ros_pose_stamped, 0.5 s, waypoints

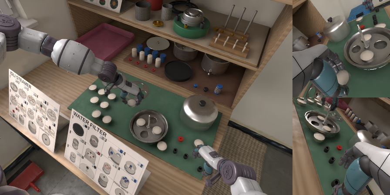R 603 -377 79, -1 1 -100, 68 73 0, 63, tips 21 16 153, 34 100 155, 9 99 154. L 694 116 96, 1 2 -100, -62 79 1, 46, tips 21 -23 154, 34 -90 155, 9 -91 154. Base. Camera 201 -303 926, 53 34 -77, 58 -82 3
right_pose: {position: {x: 0.6032, y: -0.3774, z: 0.0790}, orientation: {x: -0.368, y: -0.930, z: -0.004, w: 0.005}}
right_gripper: {position: 0.0628}
right_thumb: {thumb_x: 0.0212, thumb_y: 0.0163, thumb_z: 0.1531}
right_index: {index_x: 0.0339, index_y: 0.0995, index_z: 0.1549}
right_middle: {middle_x: 0.0091, middle_y: 0.0995, middle_z: 0.1544}
left_pose: {position: {x: 0.6939, y: 0.1164, z: 0.0957}, orientation: {x: -0.326, y: 0.945, z: 0.006, w: 0.006}}
left_gripper: {position: 0.0464}
left_thumb: {thumb_x: 0.0214, thumb_y: -0.0235, thumb_z: 0.1535}
left_index: {index_x: 0.0336, index_y: -0.0899, index_z: 0.1548}
left_middle: {middle_x: 0.0094, middle_y: -0.0907, middle_z: 0.1545}
base: {forward: 0.0000, left: 0.0000, turn_left: 0.000}

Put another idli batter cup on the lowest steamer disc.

right_pose: {position: {x: 0.6019, y: -0.3872, z: 0.0730}, orientation: {x: -0.362, y: -0.932, z: 0.000, w: 0.005}}
right_gripper: {position: 0.0629}
right_thumb: {thumb_x: 0.0212, thumb_y: 0.0165, thumb_z: 0.1531}
right_index: {index_x: 0.0339, index_y: 0.0999, index_z: 0.1549}
right_middle: {middle_x: 0.0091, middle_y: 0.0997, middle_z: 0.1544}
left_pose: {position: {x: 0.6933, y: -0.0266, z: 0.0992}, orientation: {x: -0.105, y: 0.995, z: 0.003, w: 0.005}}
left_gripper: {position: 0.0315}
left_thumb: {thumb_x: 0.0225, thumb_y: -0.0384, thumb_z: 0.1514}
left_index: {index_x: 0.0326, index_y: -0.0826, index_z: 0.1536}
left_middle: {middle_x: 0.0092, middle_y: -0.0838, middle_z: 0.1527}
base: {forward: 0.0001, left: 0.0001, turn_left: 0.000}
